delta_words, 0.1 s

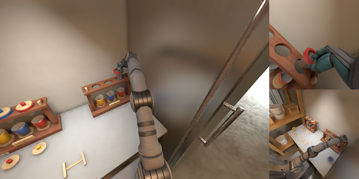R -111 397 723, -13 97 20, -53 -24 81, 7, tips 13 29 104, 20 47 105, 6 49 104. Base. Camera 710, 0 62 78, 100 0 0

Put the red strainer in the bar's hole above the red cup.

R down 12 close 7t502514495i498492497m499494497 B500500500
